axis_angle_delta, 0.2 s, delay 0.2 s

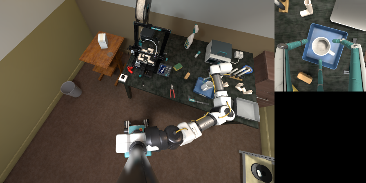R 504 -804 871, -1 -31 -95, -69 69 -22, 101, tips 0 -57 200, 49 29 199, -49 29 199. Base. Camera 109 -16 1787, 36 -2 -93, -6 -100 -1

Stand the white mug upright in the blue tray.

position: -0.1 0.4 4.0; rotation: 0.18 0.94 -0.28 0.1; gripper: 10.2; thumb: 0.0 0.0 0.0; index: 0.0 0.0 0.0; middle: 0.0 0.0 0.0
base: 0.0 0.0 0.0
